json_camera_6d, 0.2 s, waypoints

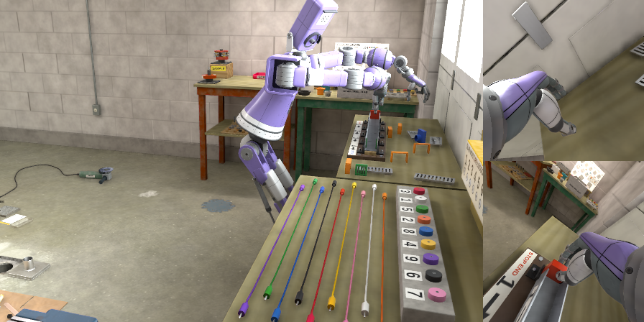R 728 -271 2543, 0 95 31, 27 -30 92, 10, tips 16 34 124, 24 59 125, 7 59 125, -10 43 56. L 956 -336 2559, 0 95 31, -93 -11 35, 67, tips 15 -6 124, 24 -88 126, 6 -88 126, -10 -40 66. Base. Camera 1499, 0 -95 -31
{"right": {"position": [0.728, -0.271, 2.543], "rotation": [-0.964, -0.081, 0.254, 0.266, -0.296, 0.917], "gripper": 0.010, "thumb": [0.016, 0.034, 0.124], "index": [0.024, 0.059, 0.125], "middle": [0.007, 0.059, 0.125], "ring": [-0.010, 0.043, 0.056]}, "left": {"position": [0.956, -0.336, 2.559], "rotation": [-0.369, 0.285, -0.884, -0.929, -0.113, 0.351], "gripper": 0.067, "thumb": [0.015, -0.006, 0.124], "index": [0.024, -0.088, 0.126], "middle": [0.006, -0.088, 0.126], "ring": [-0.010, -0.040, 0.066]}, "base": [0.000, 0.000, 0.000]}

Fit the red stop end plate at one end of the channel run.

{"right": {"position": [0.728, -0.271, 2.543], "rotation": [-0.964, -0.081, 0.253, 0.266, -0.295, 0.918], "gripper": 0.004, "thumb": [0.016, 0.035, 0.123], "index": [0.024, 0.058, 0.125], "middle": [0.007, 0.058, 0.124], "ring": [-0.010, 0.043, 0.056]}, "left": {"position": [0.957, -0.336, 2.559], "rotation": [-0.369, 0.285, -0.885, -0.929, -0.113, 0.351], "gripper": 0.068, "thumb": [0.015, -0.006, 0.124], "index": [0.024, -0.088, 0.126], "middle": [0.006, -0.088, 0.126], "ring": [-0.010, -0.040, 0.066]}, "base": [0.000, 0.000, 0.000]}
